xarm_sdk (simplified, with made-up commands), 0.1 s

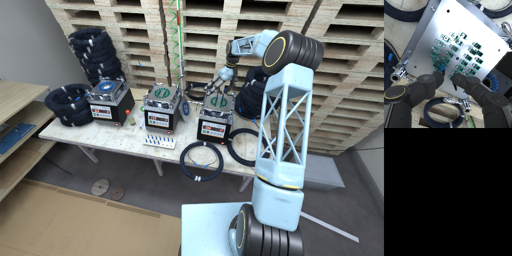R 879 -45 352, -2 8 -100, -24 97 8, 13, tips 0 -19 175, 30 124 158, 0 17 178, -30 123 158. Base. Head -2 50. Camera 18 200 989, 65 -2 -76, -4 -100 0
arm.set_servo_cartesian([879.1, -44.8, 352.2, 175.2, -0.1, -166.2])
arm.set_gripper_position(70)
arm.move_thumb(0.0, -18.9, 175.3)
arm.move_index(30.3, 124.2, 157.5)
arm.move_middle(0.0, 16.9, 178.0)
arm.move_ring(-30.3, 123.2, 158.4)
base.move(0.0, 0.0, 0.0)
head.move(-2.1, 49.6)

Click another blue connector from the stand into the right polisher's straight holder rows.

arm.set_servo_cartesian([851.5, -9.7, 370.1, 175.2, -0.3, -166.2])
arm.set_gripper_position(71)
arm.move_thumb(0.0, -18.9, 175.1)
arm.move_index(30.3, 124.2, 156.5)
arm.move_middle(0.0, 17.2, 178.3)
arm.move_ring(-30.3, 125.2, 156.4)
base.move(0.1, 0.0, 0.0)
